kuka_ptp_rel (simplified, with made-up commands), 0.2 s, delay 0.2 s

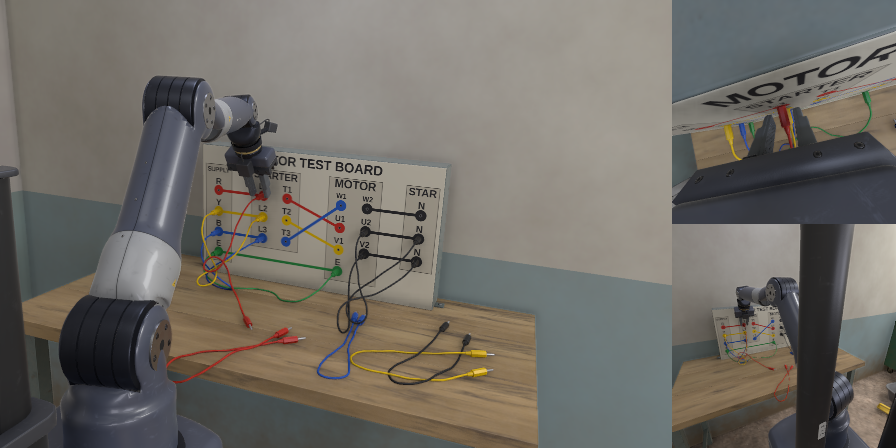R joints -13 43 45 -7 64 15, 719 130 240, 49 0 -87, 0 -100 0, 28. Torso joints 392. Base. Camera -459 -458 503, 92 30 -25, 32 -94 5

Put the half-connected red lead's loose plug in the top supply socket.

PTP_REL {A1 -0.92, A2 -1.77, A3 1.16, A4 -2.71, A5 1.49, A6 5.71}
